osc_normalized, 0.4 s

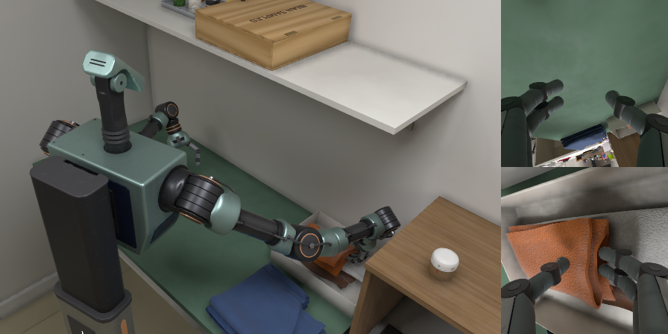R 547 -510 67, 14 43 -89, -28 -85 -45, 35, tips 0 -27 146, 12 25 147, -12 25 147. L 584 186 122, -11 -50 -86, 73 -62 27, 51, tips 0 34 145, 12 -33 147, -12 -34 147. Base. Camera -666 -780 1243, 71 39 -58, 51 -86 4

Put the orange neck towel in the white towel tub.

[-0.014, -0.036, 0.002, -0.148, 0.028, -0.013, 0.45, 0.000, 0.000, 0.000, 0.000, 0.000, 0.000, 0.000, 0.000, 0.000, 0.000, -0.002, 0.001, 0.000, 0.000, 0.000, 0.19, 0.000, 0.000, 0.000, 0.000, 0.000, 0.000, 0.000, 0.000, 0.000, 0.000, 0.000, 0.000]
